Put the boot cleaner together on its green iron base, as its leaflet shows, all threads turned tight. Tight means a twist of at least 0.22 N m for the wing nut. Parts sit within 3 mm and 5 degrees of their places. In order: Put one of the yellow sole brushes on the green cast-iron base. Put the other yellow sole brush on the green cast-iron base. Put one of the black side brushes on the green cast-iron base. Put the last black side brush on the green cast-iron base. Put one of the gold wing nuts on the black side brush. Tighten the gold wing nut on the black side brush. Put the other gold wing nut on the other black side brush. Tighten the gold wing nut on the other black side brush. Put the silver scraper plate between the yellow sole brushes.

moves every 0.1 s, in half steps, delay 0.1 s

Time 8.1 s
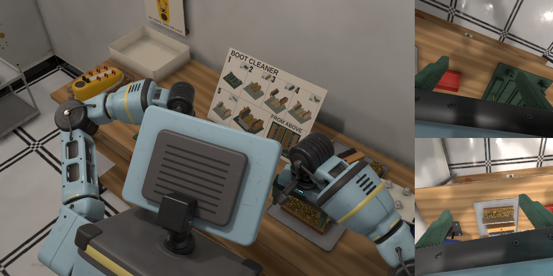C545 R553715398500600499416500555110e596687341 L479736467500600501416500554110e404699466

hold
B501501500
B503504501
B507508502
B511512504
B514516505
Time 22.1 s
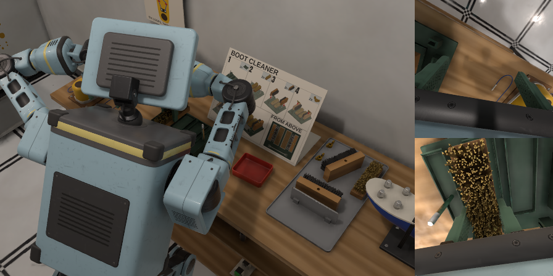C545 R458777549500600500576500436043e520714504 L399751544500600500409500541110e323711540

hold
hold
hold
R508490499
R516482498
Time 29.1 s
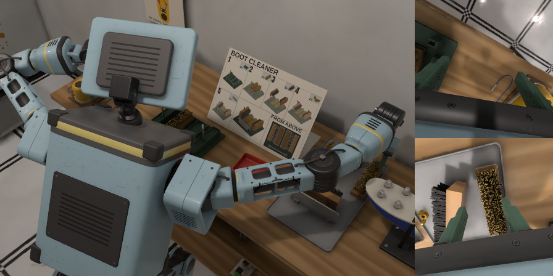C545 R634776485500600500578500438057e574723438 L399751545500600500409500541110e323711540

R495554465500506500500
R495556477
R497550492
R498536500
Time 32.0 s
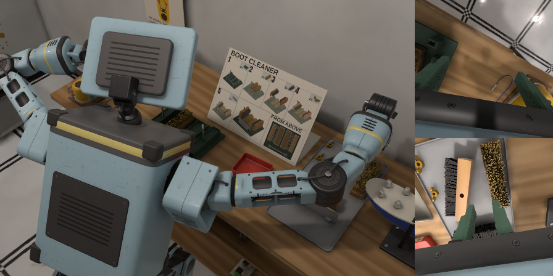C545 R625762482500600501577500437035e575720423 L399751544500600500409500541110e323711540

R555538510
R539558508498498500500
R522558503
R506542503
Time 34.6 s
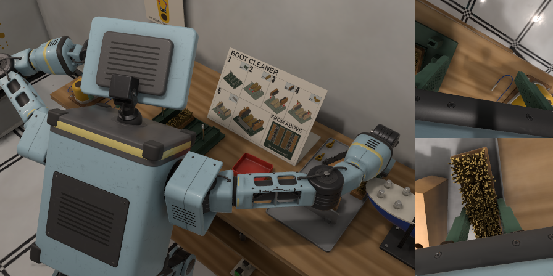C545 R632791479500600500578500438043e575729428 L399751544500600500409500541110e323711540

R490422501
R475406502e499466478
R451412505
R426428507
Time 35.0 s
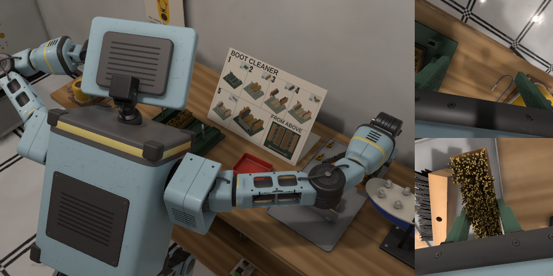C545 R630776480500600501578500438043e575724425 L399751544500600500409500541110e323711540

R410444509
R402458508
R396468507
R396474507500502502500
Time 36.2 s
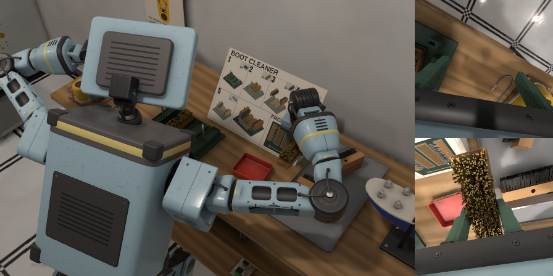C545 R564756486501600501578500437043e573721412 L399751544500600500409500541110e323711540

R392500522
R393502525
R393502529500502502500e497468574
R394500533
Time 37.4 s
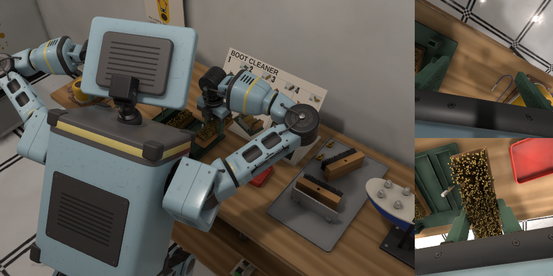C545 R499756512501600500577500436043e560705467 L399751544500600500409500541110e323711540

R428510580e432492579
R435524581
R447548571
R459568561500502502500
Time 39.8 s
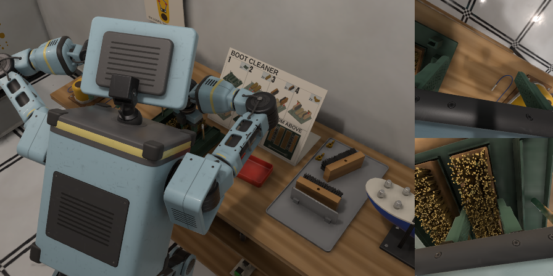C545 R476790539500600501576500436043e538720495 L399751544500600500409500541110e323711540

hold
hold
R500500500500500500500
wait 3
R500500500500500500514
hold
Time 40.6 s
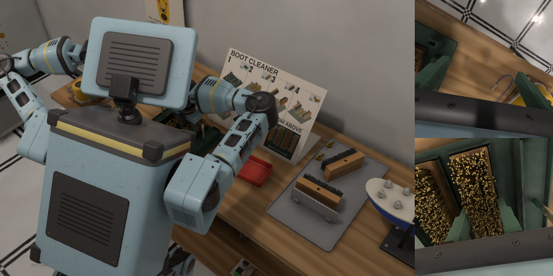C545 R476790539501600501576500436043e537720495 L399751544500600500409500541110e323711540

hold
hold
R500492500
R500470500
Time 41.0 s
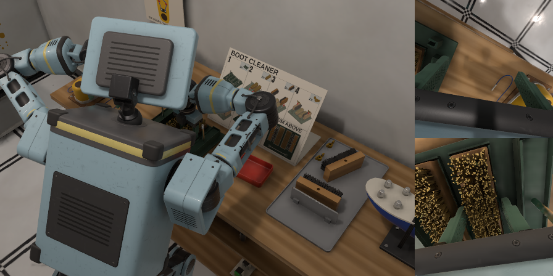C545 R476790539501600501576500436057e537720495 L399751544500600500409500541110e323711540

R502444500
R502418498
R507406493
R522404485
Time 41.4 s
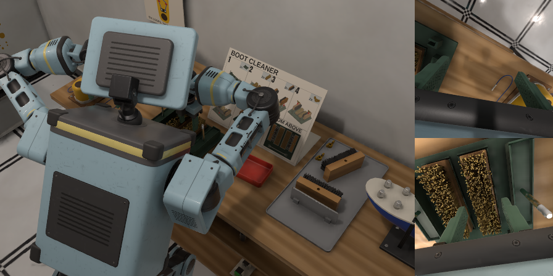C545 R476775538500600501576500435057e538714494 L399751544500600500409500541110e323711540

R544416476500502500500
R564436465498506500500e548468448
R577456455498508500500e558476436
R584474450500508500500
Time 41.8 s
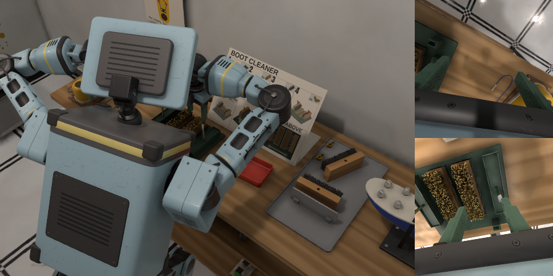C545 R487758532500600501574500433057e545705486 L399751544500600500409500541110e323711540

R588488448500508500500
R588498450498508500500
R590504451498508500500
R592510451500508500500e549514412
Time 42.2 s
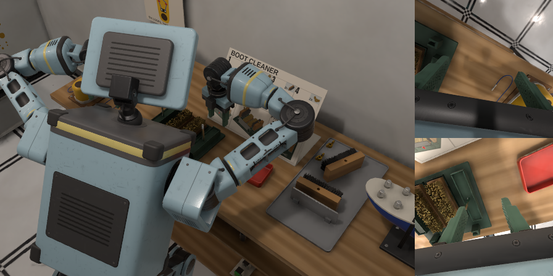C545 R507756521500600501570501429057e560705469 L399751544500600500409500541110e323711540

R592512453500508500500
R592512455498508498500
R593512457498508498500
R593510459500508500500
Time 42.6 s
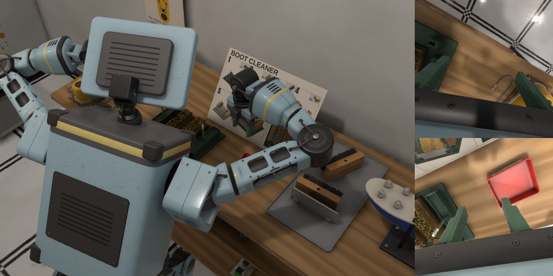C545 R527759510500600501566500425057e570710449 L399751544500600500409500541110e323711540

R595510461500508500500
R596512464500508500500
R598512468500508500500e506516434
R599512470498508498500
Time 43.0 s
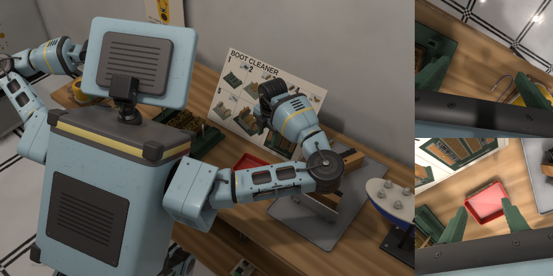C545 R549761501499600501561501421057e574717431 L399751544500600500409500541110e323711540

R599510474500508498500
R600512478500508500500
R604510483500508500500
R601510489500508498500
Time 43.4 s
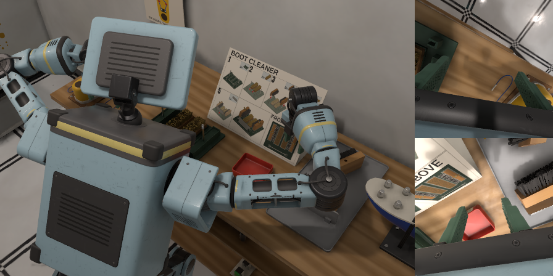C545 R571764495499600500556501417057e574720420 L399751544500600500409500541110e323711540

R602512493500508498500
R604512497500508498500e500496512
R603512503500508500500
R602510509500508500500
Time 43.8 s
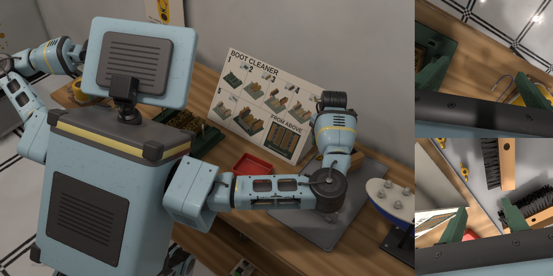C545 R594767494499600500551501414057e574721419 L399751544500600500409500541110e323711540

R597510512500508498500
R587508515500508498500
R567508514
R541504512500502498500
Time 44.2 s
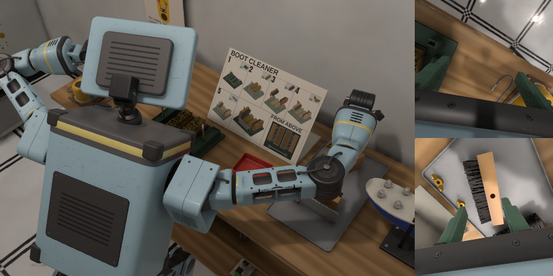C545 R614769495499600500545500411057e575721429 L399751544500600500409500541110e323711540

R519502509
R507500505
R502500502
hold
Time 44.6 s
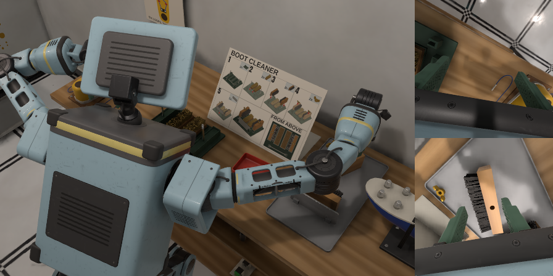C545 R618769497499600500545500411057e574721434 L399751544500600500409500541110e323711540

hold
R494512499500500500509
R488528496
R483546493500500498500
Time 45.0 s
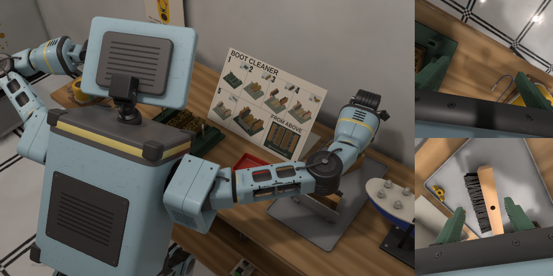C545 R617771496500600500545500411066e574721434 L399751544500600500409500541110e323711540

R479554491
R483550491
R489542494
R492530499
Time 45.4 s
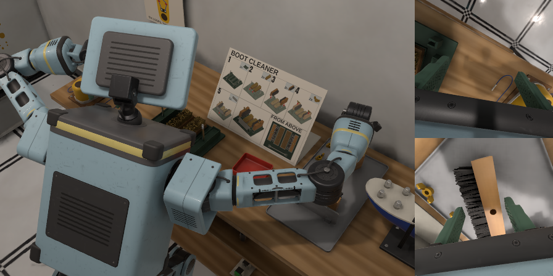C545 R614782495501600500545500411066e575725429 L399751544500600500409500541110e323711540

R496520497
R498510498
Re500494498
hold
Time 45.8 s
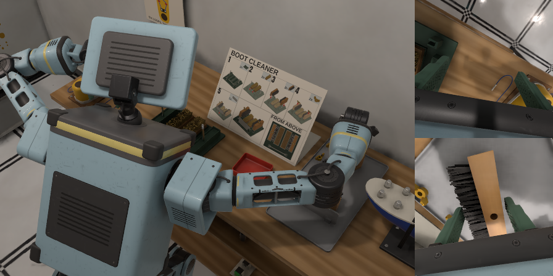C545 R613786494501600500545500411066e575726427 L399751544500600500409500541110e323711540

R500498502
R500498502502500500460
R500500500500500500460
R500500500500500500460
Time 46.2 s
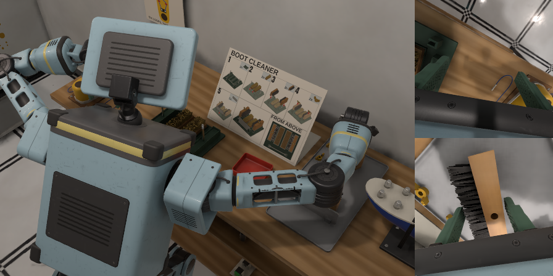C545 R613786494500600501545500411058e575725427 L399751544500600500409500541110e323711540

R500500500500500500460
R500496500500500500490
R500476498500500500490
R497452495500500500490
R482428485
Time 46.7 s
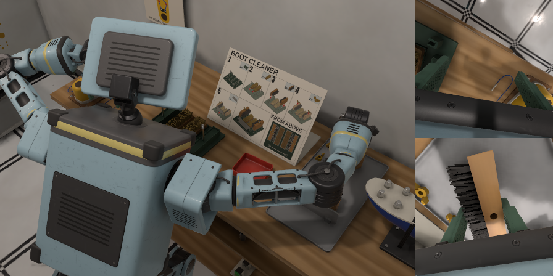C545 R613784494500600500545500411053e575725427 L399751544500600500409500541110e323711540

R465416475500498500500
R449420462500496500500
R434432454500494500500
R422446454500492500500
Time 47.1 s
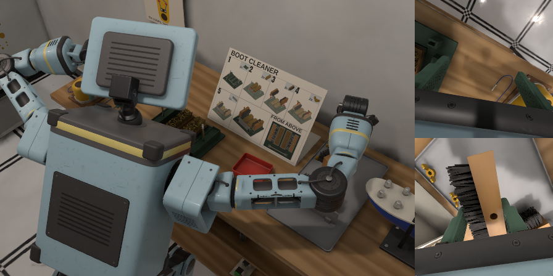C545 R606768489501600501547500411053e574722419 L399751544500600500409500541110e323711540

R411458457498492500500
R404466464498492502500
R401472471500492502500
R397478483500492502500
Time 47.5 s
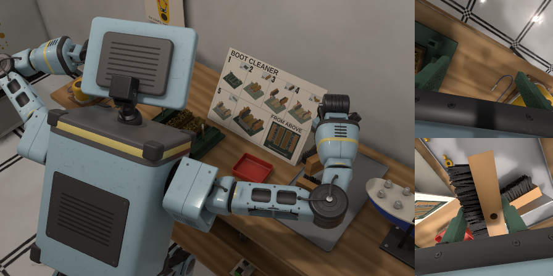C545 R587758480501600501552500414053e573723407 L399751544500600500409500541110e323711540

R396482495498492502500
R396486509498492502500
R398488521500492502500e504476531
R398490533500492502500
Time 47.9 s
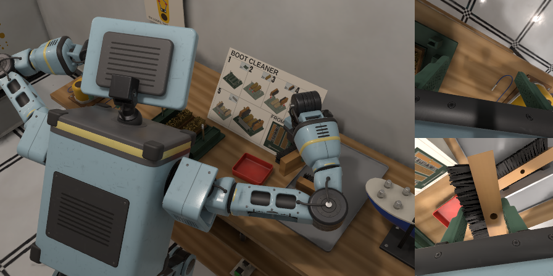C545 R565753479501600501557500418053e572723407 L399751544500600500409500541110e323711540

R403492544500492500500
R407496553500490500500
R410496560500490502500
R414496564500492502500e492460598
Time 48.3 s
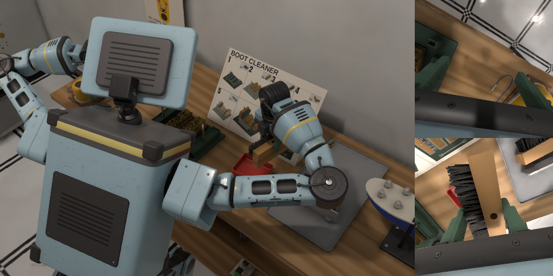C545 R544752488502600501562500422053e574716421 L399751544500600500409500541110e323711540

R415498566500492502500e485462599
R417500569502492500500e477464600
R419502569502492500500
R421500569500492502500
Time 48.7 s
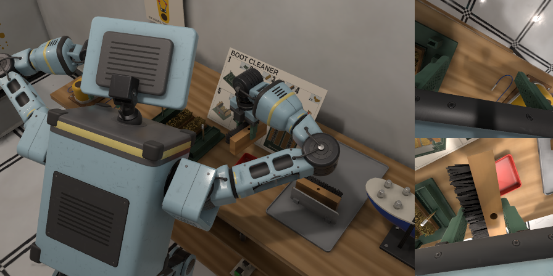C545 R525751503501600501567500426053e571708443 L399751544500600500409500541110e323711540

R419502571500492502500
R417502569500492500500
R416502564502492500500e445482587
R414502560502490500500e439484582
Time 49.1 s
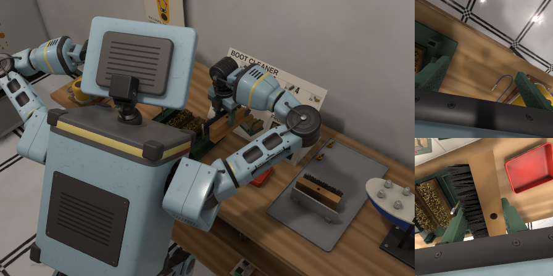C545 R507752518501600500571500430053e561704465 L399751544500600500409500541110e323711540

R413500556502492500500e436488577
R416502546500494500500e437492568
R428502534500494500500e446496553
R451500519e463494531
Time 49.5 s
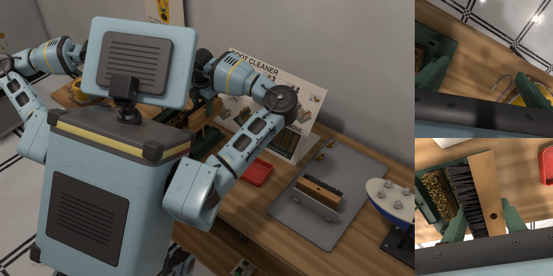C545 R488752531501600501575500434053e547701482 L399751545500600500409500541110e323711540

R475498508
R492498503
R498500502
hold
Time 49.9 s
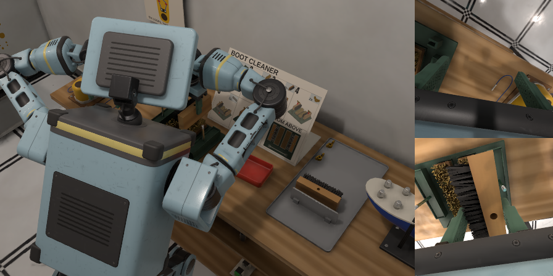C545 R481753534501600501576500435053e542700487 L399751544500600500409500541110e323711540

hold
R514498490
R527500480
R532506476
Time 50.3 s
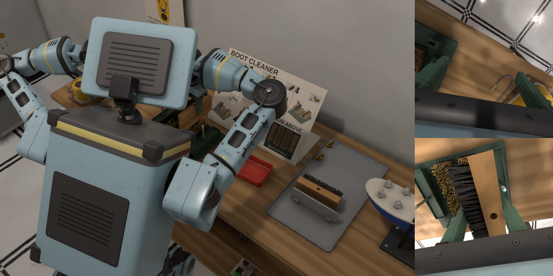C545 R482753533501600501576500435053e543700486 L399751545500600500409500541110e323711540

R525512479
R514514490
R505514497
R500514500
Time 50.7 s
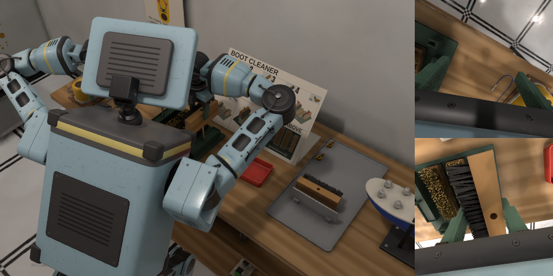C545 R487755529501600501576500435053e548702482 L399751544500600500409500541110e323711540

R500512500
hold
hold
hold
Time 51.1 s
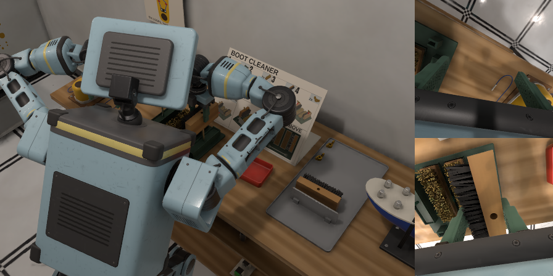C545 R487758529501600501576500435053e548704482 L399751544500600500409500541110e323711540

R500508500
R500518500
R500522500
R500520500
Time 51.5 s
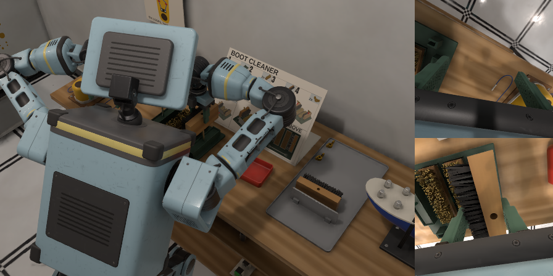C545 R487760529501600501576500435053e548705482 L399751544500600500409500541110e323711540

R500512500
hold
hold
R504504501
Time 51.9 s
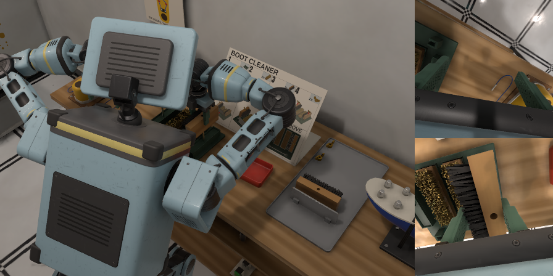C545 R487762529501600501576500435053e548705483 L399751544500600500409500541110e323711540

R506502501
R498500500
R492500501
R497500504
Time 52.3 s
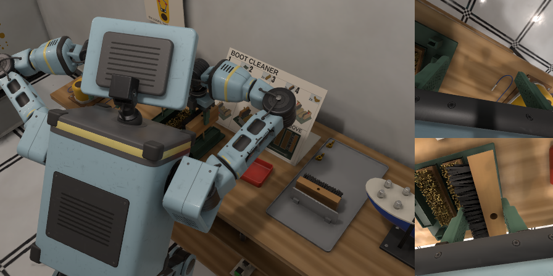C545 R487762529501600501576500435053e549706483 L399751544500600500409500541110e323711540

R505500505
R502500498
R497498492
R497502493
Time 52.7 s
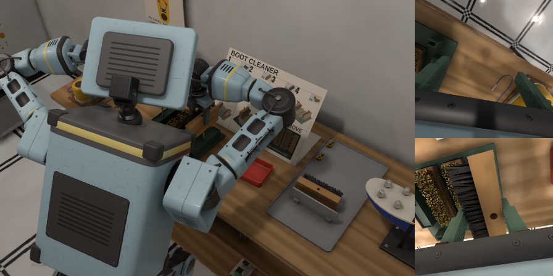C545 R487762529501600501576500435053e548706483 L399751544500600500409500541110e323711540

R500504500
R500504502
hold
R500500500
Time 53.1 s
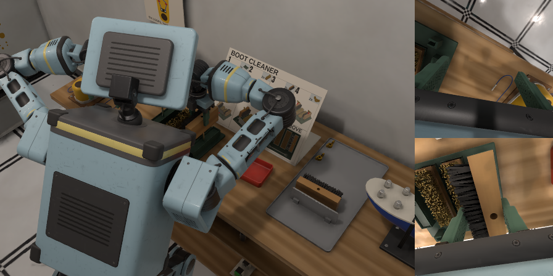C545 R487763529501600501576500435053e548706483 L399751544500600500409500541110e323711540

hold
R500502500
R500514500
R500530500
R500544500
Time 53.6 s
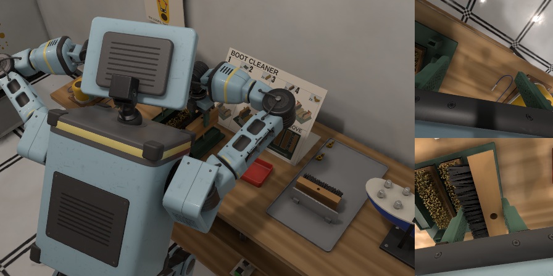C545 R487765529501600501576500435053e549707483 L399751544500600500409500541110e323711540

R500550500e503522505
R500542500e502512502
R500530500
R500522500
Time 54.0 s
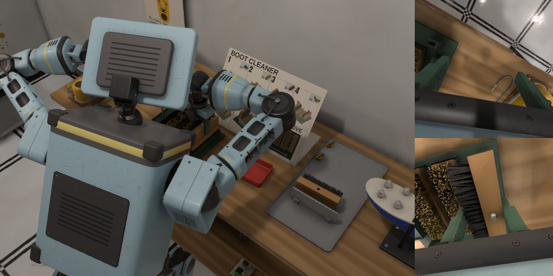C545 R487775529501600501576500435053e549711484 L399751544500600500409500541110e323711540

R500516500
hold
hold
R500502500500500500512
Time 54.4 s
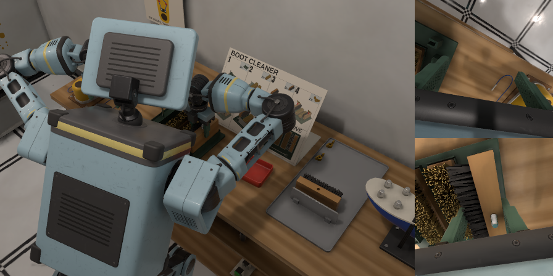C545 R487778529501600501576500435053e549713485 L399751544500600500409500541110e323711540

hold
hold
hold
R500496500
R500474498
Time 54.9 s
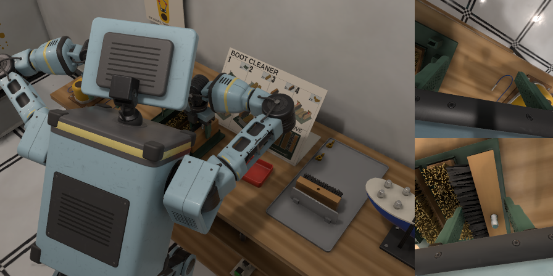C545 R487778529501600501576500435065e549713485 L399751544500600500409500541110e323711540

R505450497500498500500
R522432485500492500500
R545428470500484500500
R567440457500472500500
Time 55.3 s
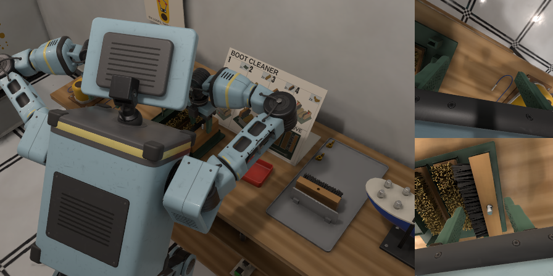C545 R489769528501600501578500438065e551709482 L399751545500600500409500541110e323711540

R580460449500460498500
R589476446500456498500e555506415
R591486445498456498500e552510409
R589496444498454498500e546516406
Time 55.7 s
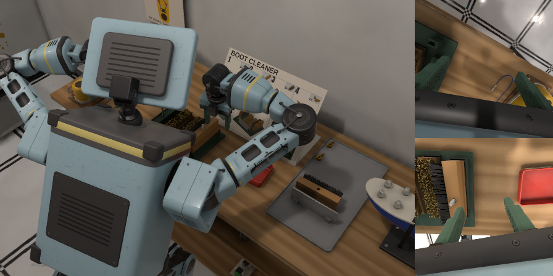C545 R506759517501600502592500461065e563708465 L399751544500600500409500541110e323711540

R589502444498454500500
R591504445500454500500
R589508442500454498500
R589510442498454498500
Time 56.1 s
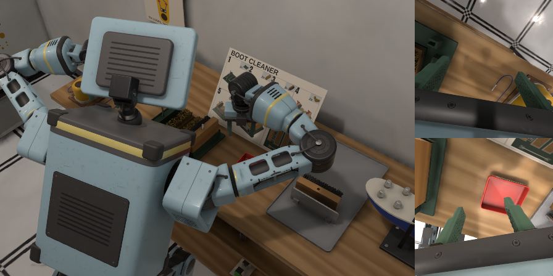C545 R526758505500600502600500495065e572713443 L399751544500600500409500541110e323711540

R589512444498454498500
R591514445500454498500
R589516446498456498500
R589518446498456498500
